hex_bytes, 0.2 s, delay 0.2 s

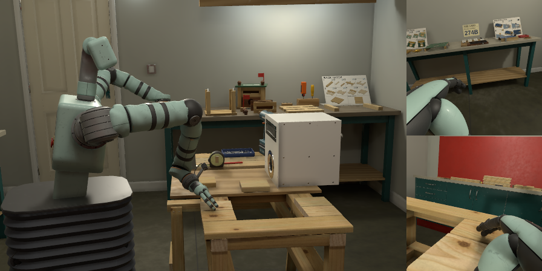R 29 534 1391, 66 73 -18, 0 -25 -97, 81, tips 13 -16 100, 17 95 101, 3 96 102. L -331 357 2067, -19 79 59, 95 0 31, 81, tips 13 31 89, 17 -110 90, 3 -111 91. Base. Camera 1337, -1 20 98, 100 3 0

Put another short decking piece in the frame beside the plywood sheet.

92483C68B800800800000800800800800800800800800800800800800800800800000800800800800800800800800800800800800
